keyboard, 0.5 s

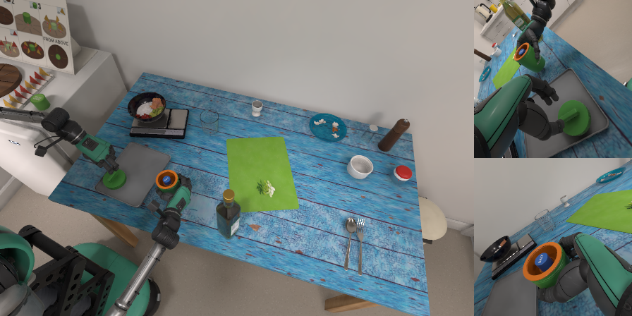R -212 832 436, -55 41 73, 79 -3 62, 65, tips 15 3 124, 21 83 126, 4 84 125, -13 85 121, -28 88 110. L -444 822 489, 1 100 1, -92 1 39, 35, tips 15 -22 124, 24 -72 125, 6 -72 125, -10 -40 66, -22 -39 60. Base. Camera 923, 3 84 55, 100 -3 0

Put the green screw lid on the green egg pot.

R> x15 L> d1 f41 e1
